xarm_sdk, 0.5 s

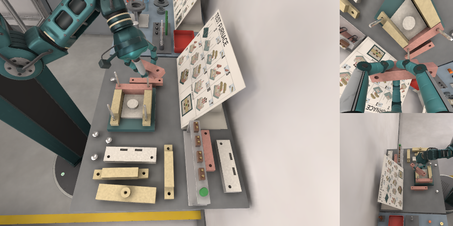R 279 269 209, 16 23 -96, -79 61 2, 24, tips 0 -15 148, 7 4 152, -33 19 153. Base. Camera 564 -36 605, -26 47 -85, 83 56 5
arm.set_servo_cartesian([279.4, 269.2, 209.1, 178.8, 16.2, -128.2])
arm.set_gripper_position(139)
arm.move_thumb(0.0, -14.9, 148.0)
arm.move_index(7.3, 4.2, 152.3)
arm.move_middle(-32.6, 18.8, 153.0)
base.move(0.0, 0.0, 0.0)

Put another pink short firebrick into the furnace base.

arm.set_servo_cartesian([300.8, 169.1, 199.2, 179.9, -0.1, -90.3])
arm.set_gripper_position(53)
arm.move_thumb(0.0, -14.7, 147.9)
arm.move_index(-7.6, -4.6, 142.2)
arm.move_middle(-13.0, 8.1, 146.3)
base.move(0.2, 0.0, 0.0)
